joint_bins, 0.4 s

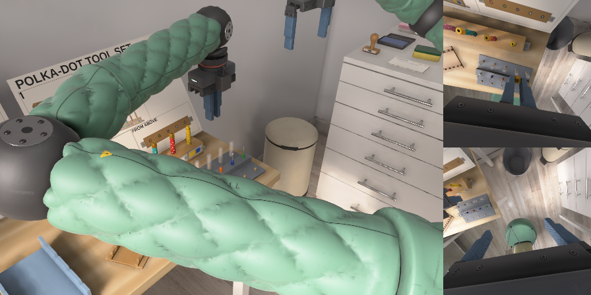R joints 93 34 -63 113 -75 116 -97, 636 -81 308, 0 0 -100, 0 -100 0, 110. L joints 104 42 -96 110 101 -90 74, 723 132 145, 0 0 -100, 12 -99 0, 12. Torso joints 443. Camera 108 635 620, 61 -53 -59, -65 -76 1

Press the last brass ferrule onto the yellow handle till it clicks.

128 128 128 128 128 128 128 255 123 128 126 107 123 128 109 0 128
